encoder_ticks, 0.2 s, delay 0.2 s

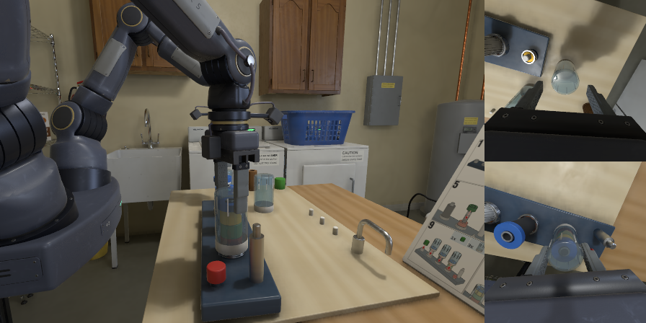R joints 26 23 33 112 -40 56 -165, 410 -235 139, 1 0 -100, 25 -97 0, 57. L joints -25 35 -15 97 -13 54 26, 473 128 145, 0 -1 -100, -9 100 -1, 78. Torso joints 572. Base. Camera 315 -646 280, 27 95 -17, 96 -27 0
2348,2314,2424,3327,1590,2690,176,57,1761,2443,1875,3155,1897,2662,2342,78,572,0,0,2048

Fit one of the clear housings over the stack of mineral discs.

2263,2302,2318,3327,1628,2663,690,52,1760,2443,1875,3155,1897,2662,2342,78,572,0,0,2048
